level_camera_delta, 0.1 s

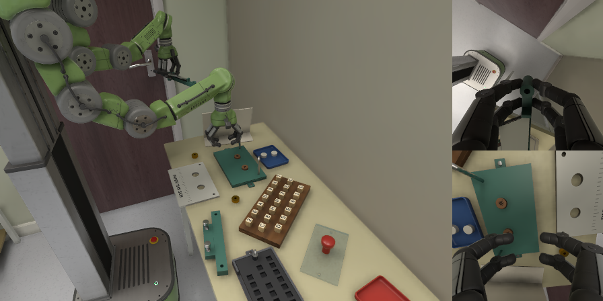R -31 614 942, -1 100 -1, -97 -1 -24, 37, tips 18 -27 131, 18 26 131, -18 25 131, -18 -26 131. L -299 505 1422, 0 100 0, 67 0 74, 11, tips 19 13 145, 18 -14 145, -18 -14 145, -18 13 146. Base. Camera 1514, -2 57 82, 100 4 0

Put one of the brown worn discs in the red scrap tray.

R526505524501502500498t500502500i500499500m500499500r500501500 L500499499499500499489t499472484i500543470m500545464r500455464 B500500500
